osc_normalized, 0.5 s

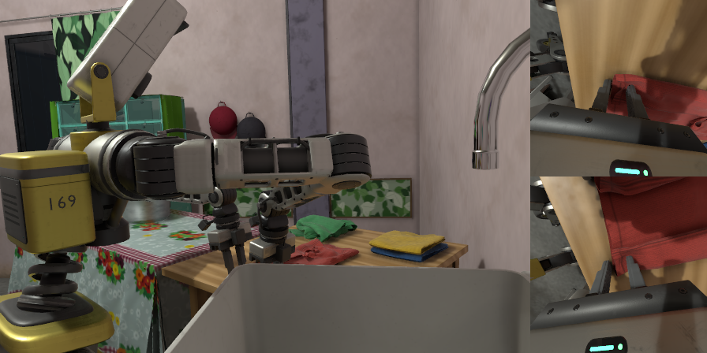R 381 -111 16, 6 17 -98, 100 2 6, 28. L 385 21 16, 6 -15 -99, 100 1 6, 28. Base. Camera -309 -838 400, 68 72 -12, 72 -69 -5

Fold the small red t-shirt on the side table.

[0.037, -0.003, -0.004, 0.003, -0.006, -0.004, 0.75, 0.036, 0.005, -0.004, -0.001, -0.002, 0.001, 0.74, 0.000, 0.000, 0.000]
